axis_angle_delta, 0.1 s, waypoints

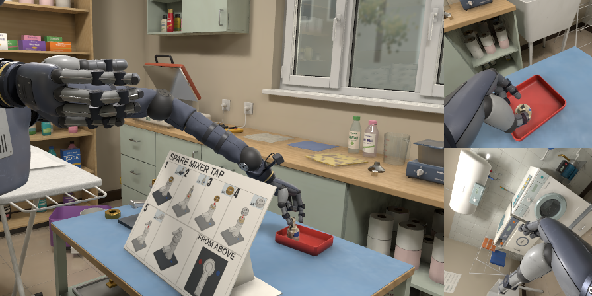R 522 -142 504, 79 60 10, 61 -78 -17, 96, tips 15 -12 123, 21 106 124, 4 106 125, -13 107 122, -28 104 102. L 657 558 72, 35 -29 -89, -59 -81 3, 15, tips 15 -25 124, 15 -68 126, 7 -43 69, -10 -40 63, -22 -40 55. Base. Camera 815 -623 527, -31 93 -21, 95 32 3

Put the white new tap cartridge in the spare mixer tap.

right position: 0.0 -0.1 0.0
left position: -0.1 0.0 0.0; rotation: 0.53 -0.31 -0.79 0.1; gripper: 1.6; thumb: 0.0 0.1 0.0; index: 0.0 0.0 0.0; middle: 0.0 0.0 0.2; ring: 0.0 0.0 0.2; little: 0.0 0.0 0.2
base: 0.0 0.0 0.0
